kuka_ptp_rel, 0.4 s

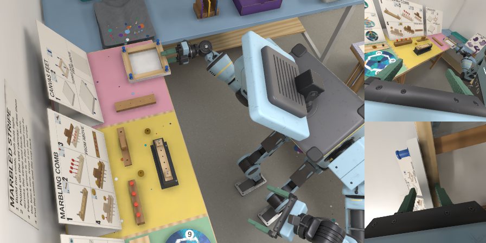R joints 18 8 83 109 -89 61 28, 265 -675 11, 95 -31 0, 0 0 -100, 48. L joints 77 50 -7 128 -75 77 1, 432 176 256, 30 -86 -41, -92 -38 13, 110. Torso joints 349. Base. Camera 817 310 1321, -28 -42 -86, -83 56 0

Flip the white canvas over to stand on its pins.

R: PTP_REL {A1 0.16, A2 0.12, A3 -0.22, A4 -0.08, A5 -0.17, A6 -0.17, A7 0.07}
R: GRIP(8.1)
